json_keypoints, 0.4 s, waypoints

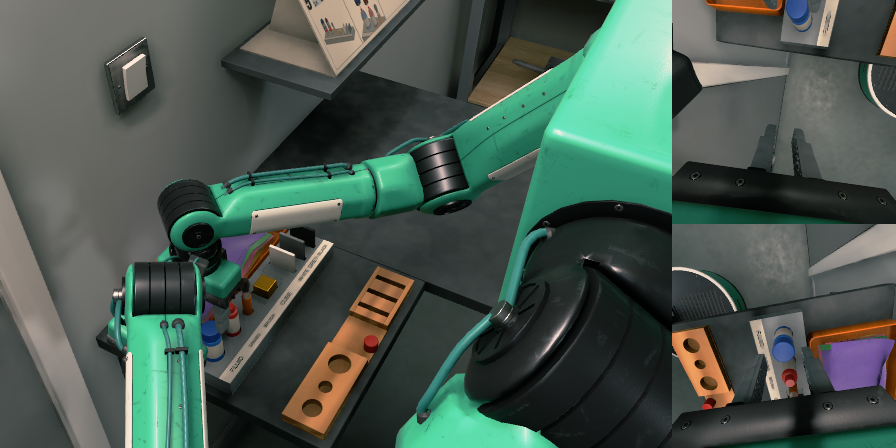R 566 27 120, 0 -1 -100, 100 1 0, 42. L 535 178 175, 26 -1 -96, -96 1 -26, 20. Base. Camera 102 526 947, 33 -64 -69, -88 -47 2
{"right": {"points": [565.8, 28.0, 239.9, 534.7, 27.0, 119.9, 596.7, 27.7, 119.9]}, "left": {"points": [503.1, 179.5, 290.5, 515.3, 178.4, 169.5, 554.0, 177.8, 180.0]}, "base": [0.0, 0.0, 0.000]}

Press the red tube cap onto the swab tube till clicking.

{"right": {"points": [557.0, 22.2, 243.7, 525.5, 21.1, 123.9, 587.5, 21.9, 123.6]}, "left": {"points": [502.9, 178.8, 290.6, 515.1, 177.8, 169.6, 553.8, 177.2, 180.2]}, "base": [0.0, 0.4, 0.000]}
